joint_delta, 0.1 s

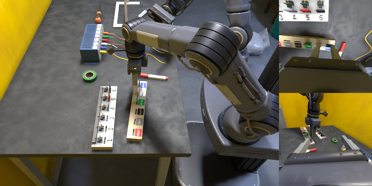R joints 27 11 0 124 79 65 19, 441 -178 979, 55 82 -15, 81 -49 31, 110. L joints -14 41 22 87 147 -69 50, 472 18 878, 1 0 -100, 3 -100 0, 36. Torso joints 401. Camera 393 639 1517, 7 -65 -76, -99 -10 0

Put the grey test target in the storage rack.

L545499494457500477445500
